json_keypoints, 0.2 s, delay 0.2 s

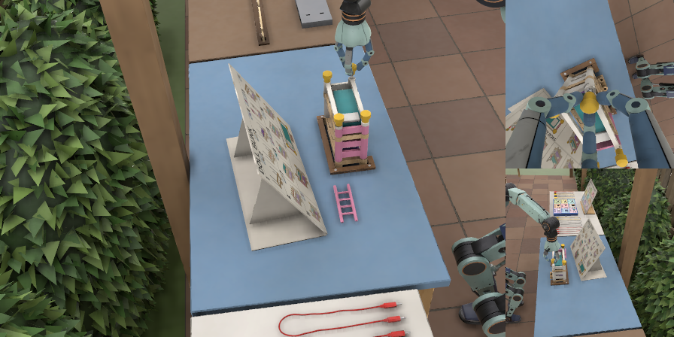R 436 -366 197, 0 -1 -100, -59 81 -1, 21, tips 0 -19 146, 16 10 146, -15 8 146. Base. Camera 720 926 1164, 1 -70 -71, -99 8 -10
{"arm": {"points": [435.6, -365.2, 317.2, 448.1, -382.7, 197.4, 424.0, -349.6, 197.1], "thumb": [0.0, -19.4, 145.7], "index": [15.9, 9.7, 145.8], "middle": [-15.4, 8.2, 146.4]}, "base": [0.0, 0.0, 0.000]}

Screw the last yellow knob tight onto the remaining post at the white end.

{"arm": {"points": [434.1, -368.0, 310.8, 442.2, -379.5, 190.9, 426.7, -358.3, 190.7], "thumb": [0.0, -8.3, 140.5], "index": [1.4, 2.3, 138.7], "middle": [1.0, -0.7, 137.6]}, "base": [0.2, -0.2, 0.000]}
